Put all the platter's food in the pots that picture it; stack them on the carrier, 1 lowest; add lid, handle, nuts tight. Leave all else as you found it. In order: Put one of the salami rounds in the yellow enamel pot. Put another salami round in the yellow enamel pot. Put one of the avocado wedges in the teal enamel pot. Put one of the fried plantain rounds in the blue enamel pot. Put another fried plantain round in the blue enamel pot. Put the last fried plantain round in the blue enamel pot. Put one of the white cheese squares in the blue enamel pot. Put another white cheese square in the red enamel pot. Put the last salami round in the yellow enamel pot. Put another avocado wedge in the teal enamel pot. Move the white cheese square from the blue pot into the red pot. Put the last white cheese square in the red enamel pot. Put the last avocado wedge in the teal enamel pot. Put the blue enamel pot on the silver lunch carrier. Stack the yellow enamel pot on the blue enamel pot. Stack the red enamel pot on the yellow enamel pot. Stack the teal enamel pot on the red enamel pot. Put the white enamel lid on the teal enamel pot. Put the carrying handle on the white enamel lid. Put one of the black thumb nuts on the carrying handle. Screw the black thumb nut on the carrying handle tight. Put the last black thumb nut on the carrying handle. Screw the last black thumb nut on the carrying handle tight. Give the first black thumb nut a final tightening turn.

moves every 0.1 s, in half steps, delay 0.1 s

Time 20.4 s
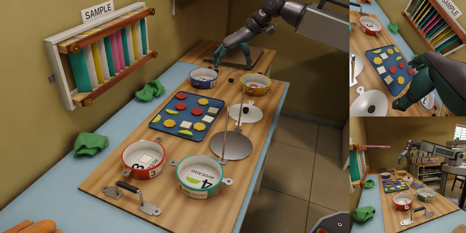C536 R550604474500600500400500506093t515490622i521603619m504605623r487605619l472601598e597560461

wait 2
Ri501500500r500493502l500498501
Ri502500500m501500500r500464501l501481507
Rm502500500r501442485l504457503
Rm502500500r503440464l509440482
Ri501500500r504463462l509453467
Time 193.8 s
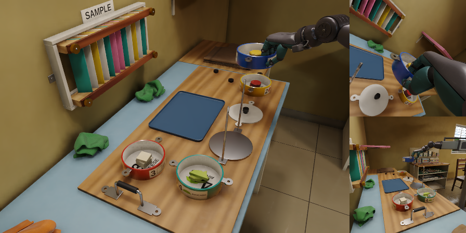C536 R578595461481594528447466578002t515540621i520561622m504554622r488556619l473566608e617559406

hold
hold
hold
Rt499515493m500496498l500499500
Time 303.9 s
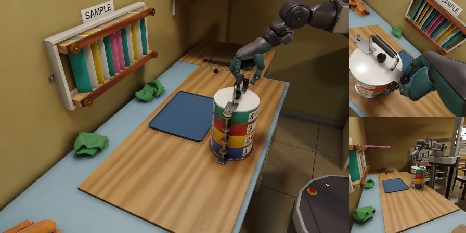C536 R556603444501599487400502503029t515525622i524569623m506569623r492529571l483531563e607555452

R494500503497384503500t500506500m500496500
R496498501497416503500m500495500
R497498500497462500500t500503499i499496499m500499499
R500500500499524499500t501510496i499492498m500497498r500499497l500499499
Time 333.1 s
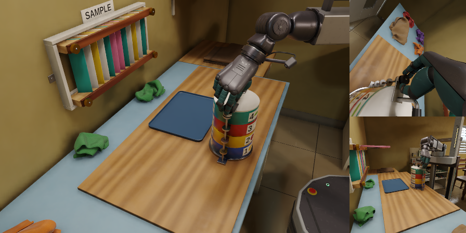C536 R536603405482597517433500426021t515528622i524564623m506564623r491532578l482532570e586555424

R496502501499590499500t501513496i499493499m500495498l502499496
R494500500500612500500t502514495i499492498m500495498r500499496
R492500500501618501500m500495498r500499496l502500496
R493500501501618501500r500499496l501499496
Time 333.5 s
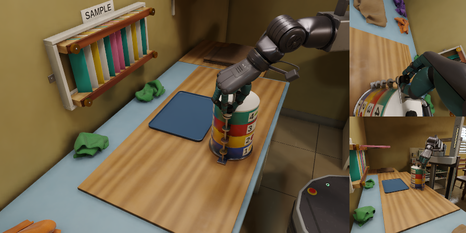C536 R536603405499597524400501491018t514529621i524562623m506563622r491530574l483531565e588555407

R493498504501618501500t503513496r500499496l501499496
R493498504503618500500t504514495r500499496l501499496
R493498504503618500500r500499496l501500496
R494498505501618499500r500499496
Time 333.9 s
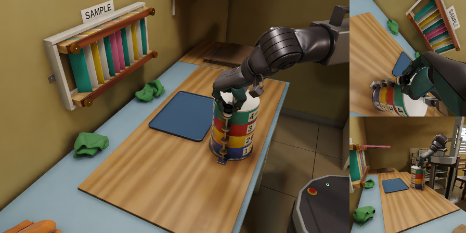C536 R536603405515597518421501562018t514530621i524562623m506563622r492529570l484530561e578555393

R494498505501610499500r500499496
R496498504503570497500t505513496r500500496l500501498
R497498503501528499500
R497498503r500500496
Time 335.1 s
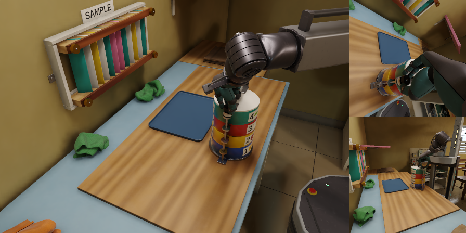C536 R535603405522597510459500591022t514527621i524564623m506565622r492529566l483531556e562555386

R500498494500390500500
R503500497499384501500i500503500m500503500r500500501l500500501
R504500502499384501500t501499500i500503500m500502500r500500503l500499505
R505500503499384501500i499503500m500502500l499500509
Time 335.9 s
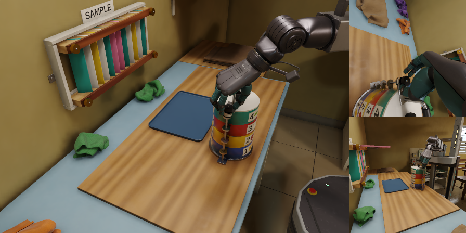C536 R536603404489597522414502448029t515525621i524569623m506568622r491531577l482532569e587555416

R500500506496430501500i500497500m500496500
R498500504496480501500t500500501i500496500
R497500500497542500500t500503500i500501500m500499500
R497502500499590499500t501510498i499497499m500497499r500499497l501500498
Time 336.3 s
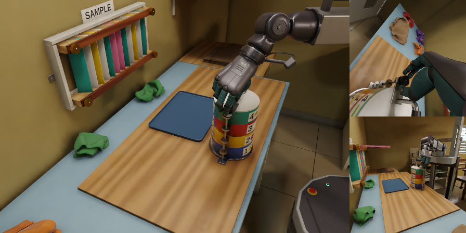C536 R536603404485597518424500434025t515524622i524565623m506564622r491532579l482532570e586555421

R496500498500612500500t502518494i499493498m500493497r500499496l501499496
R493498498501618501500t503522493i499490498m500491497r500499496l502499496
R492496500501618501500r500499496l502500496
R490496501501618501500m499491497r500499496l502500496
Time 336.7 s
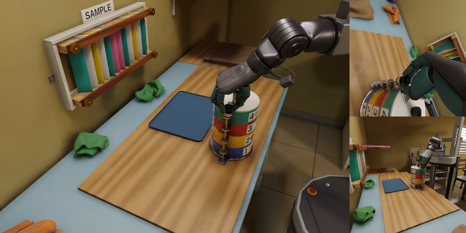C536 R536603404504597523401501513018t514529621i523561622m507563622r491531575l483531565e585555401

R491496502503618500500m499490496r500499496l501499496
R493496504503618500500r500499496l500499496
R494498503503618500500r500499496l500499496
R494496503503610500500t504517494i499495499m500491496r500499496
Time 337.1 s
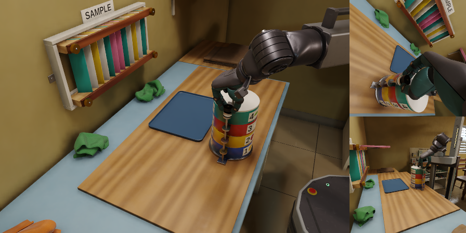C536 R536603405520597512445501584017t514530621i523562622m506563622r491529570l483530560e567555387

R494496503501570499500t504515495i499495499r500499496l501500498
R496496501501526499500t504513496r500500496l500501498
Rt504511497i499496499m499491497r500500496
Rt503510497m499492497r500500496
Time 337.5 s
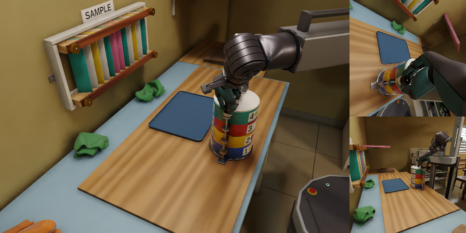C536 R536603405523597507473500596018t514530621i523562622m506564623r492529566l483531557e558555385

Rt502507498i500497499m500494498r500500498
R497498500t501502499i500499500m500498499r500500501
R497498500499492499500t500499500i500499500m501500500
R497498497499452499500i500501500
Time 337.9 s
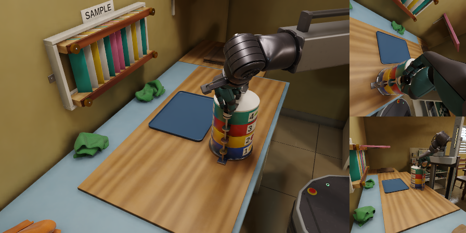C536 R535603404523597507471500596020t514530621i523563623m506566623r492529566l483531557e558555385

R502498496499410499500t500499500m500500499
R504498496499388501500t500499500i500502500m500501499
R504498499499384501500t500496500i500503500m500502499
R504498502499384501500m500502500
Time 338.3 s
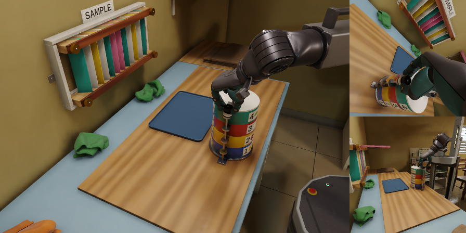C536 R535603404513597521413501550023t514528621i523565623m507567623r492529566l483531557e578555392

R504498502499384501500i500502500m500502500r500500503l500500503
R504500502499384501500i500502500r500500505l500500504
R504500504497386503500t501502500i500501500m500499500r500503511l499501513
R504500504496386501500t501505500i500497500m500496500
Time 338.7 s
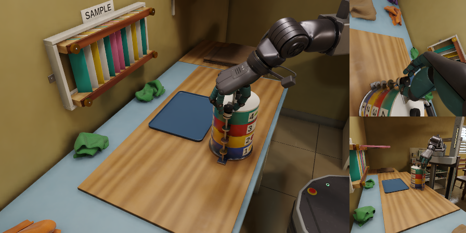C536 R536603403493597524405502468028t515525621i523568623m507569623r492529573l483531563e588555411

R503498506496392501500i500497500m500496500
R498498504497430503500t499499500i500497500m500496500l500501503
R496500504497480503500t498503499i500501500m499500500r500500499
R496502501499542499500t499511497i500498500m499497499r500499496l501500498
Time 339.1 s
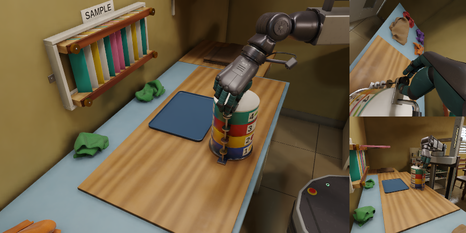C536 R536603403482597517433500426024t517525622i523565623m506565623r492532578l482532570e586555423

R496502501500590497500t500519494i499495498m500494497l501499496
R493500498500612500500t501521493i499492498m500492497r500499496
R490498498500616503500m500493497r500499496l501499496
R492498500501618501500t503520493i499494499m499492497r500499496l502500496
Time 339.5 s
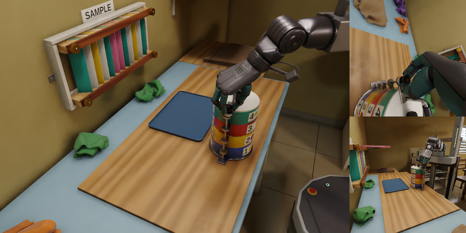C536 R536603404499597523400501491018t515529621i523561622m506563622r492530574l483531566e587555406

R490498501501618501500i499495499r500499496l502500496
R491498502503618500500m500491497r500499496l501500496
R493498504503618500500t503519493r500499496l500499496
R493498504503618500500t503518493r500499496
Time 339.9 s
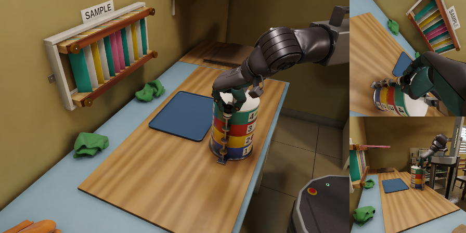C536 R536603404515597518422501562017t515531621i523562622m506564622r492529570l484531561e577555392

R496498504501610499500t502512496i500496499m500492497l500500498
R497498503501568499500t501504499i500498500m500497499r500500501l500501501
R497498500501516499500t500499500i500499500m499500500r500501502
R499498499501458499500t500499500i499500500
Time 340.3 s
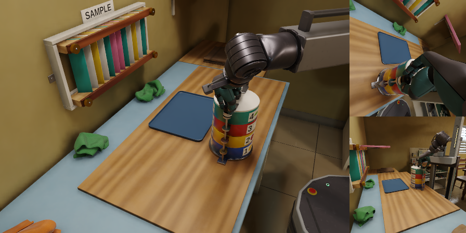C536 R535603404523597507470500595019t514531621i523563623m506566623r492529569l483531559e559555385

R500498497499412499500t500499500i499500500m500500499
R503498497499388499500t500498500i500501500
R504498499500384500500t500497500i500503500m500502500
R504500502499384501500t500497500m500502500
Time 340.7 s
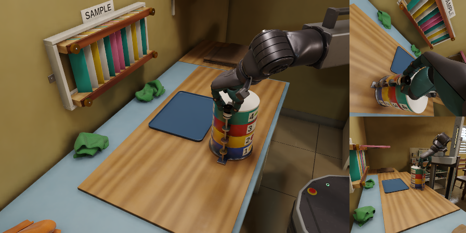C536 R535603403514597521414501550023t515528621i523565623m506567623r492529570l483531560e577555392

R504500502499384501500i500501500m500501500
R504498502497384503500i500501500m500501500r500500503l500500504
R505498503496384501500t500499501i501500500m501499500r499502508l499501511
R504500507497384500500i501498500m501496500
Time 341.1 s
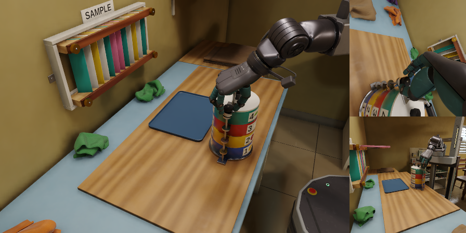C536 R536603403494597524405502467027t515525622i523567623m506568623r492530573l483531564e588555411

R501500507497392503500i501497500
R498498504497432503500t500506499i500499500m500498500l500501502
R497498503496480501500t501515496i499496499m499497498r500499496l501500498
R497502500499542499500t501522493i499493498m499493497l501499496
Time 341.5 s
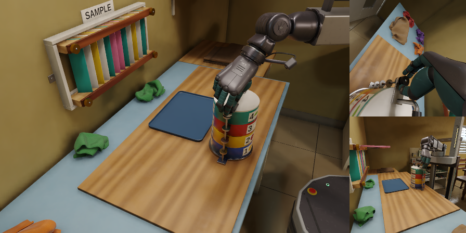C536 R536603404482597517433500426023t516525622i523564623m506564622r491531578l482532569e585555423

R496502498499590499500t501523492i499493498m499493497r500499496l501499496
R493500495500612500500t503521492i499493498m500494498r500499496l501499496
R492498497501618501500r500499496l501500496
R490498498501618501500r500499496l501500496
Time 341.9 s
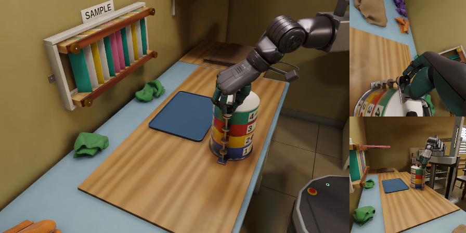C536 R536603404499597524400501491018t513529621i523562622m506562621r492530573l483531563e587555406

R492498500501618501500t506520493r500499496l501500496
R492498500501618501500r500499496l501500496
R493498501503618500500i499492498r500499496
R493498501503618500500t506519493r500499496l500500498
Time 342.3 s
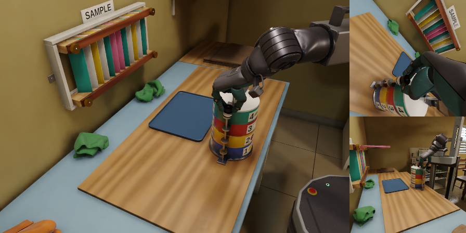C536 R536603404517597516429501570018t514530621i523563622m506563622r492529568l484531558e573555389

R493498501501610499500t506517494i499492498r500500496
R493498501501570499500t506516495
Rt505515495r500500497
R497498500t505514495
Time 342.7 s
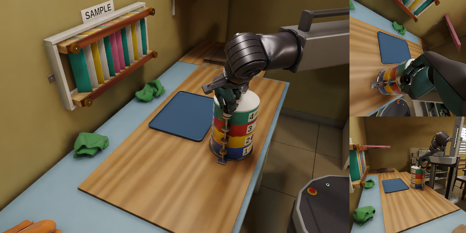C536 R536603404523597506473500596018t514531621i523564622m506564622r492528566l483531557e558555385

Rt505513496i499492498
Rt504510497i499494499m500494498
Rt501503499i500498499m500498499r500500499
R496498498500492500500t499500500i500500499m500501500r500500501
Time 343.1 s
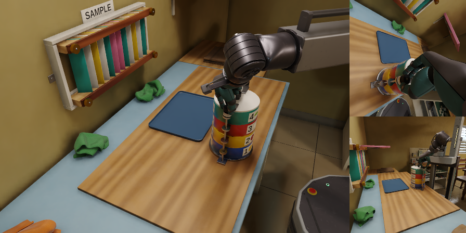C536 R536603404523597506473500596019t515530622i524564623m506564622r492528565l483531557e558555385

R497500497500452500500t500499500i500501500r500500501
R499500496500410500500r500500499
R503498497499388501500t500499500m500500499r500500499
R501498499499384501500t500497500i500502500m500502500
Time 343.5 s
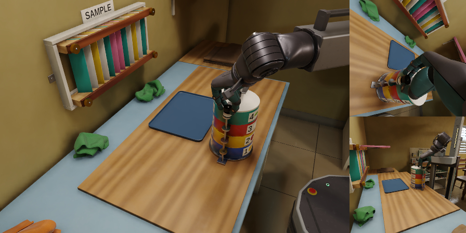C536 R535603404517597518426501568022t514529622i524565623m506567623r492528566l483531557e573555389

R503500500499384501500i500501500
R504500502499384501500t500497500i500501500m500501500r500501502l500500502
R504498502499384501500i500501500m500501500r499502505l499500505
R504498504499386501500t501502500m500499500r499503512l499502514
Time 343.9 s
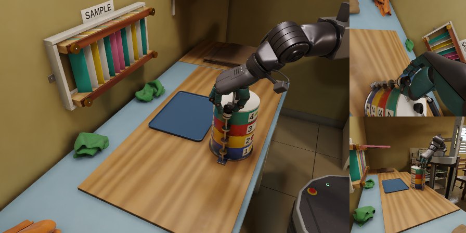C536 R536603403498597525401501488027t514525622i524567623m506568622r492529568l483531559e587555406

R505500506496386501500t501501500i500497500m500496500l499502512
R503500506496392501500i500497500
R498498504497430503500i500497500
R496500504497480500500t499506499i500501500m500500499r500500499l501500500
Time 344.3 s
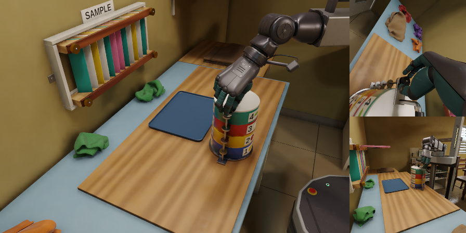C536 R536603403482597517433500426025t517525622i524564623m506565622r491531579l482532570e585555422

R496502501499542499500t499514496i499498499m500497498r500499496l501499497
R496502501499592499500t500522493i499494498m500493497l501499496
R493500498500612500500t501521493i499493498r500499496l502499496
R490498498501616501500t502519493i499494499m500493498r500499496l502500496
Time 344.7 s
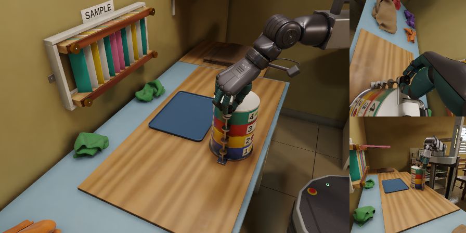C536 R536603404494597523405501470018t515530621i523562622m506563621r491531575l483531566e588555411

R492498500501618501500r500499496l501500496
R490498501501618501500t503519493m499492497r500499496l501499496
R491498502501620501500i499493499m499491497r500499496l500499496
R493498504503620500500t504519493i500493498r500499496l500500496
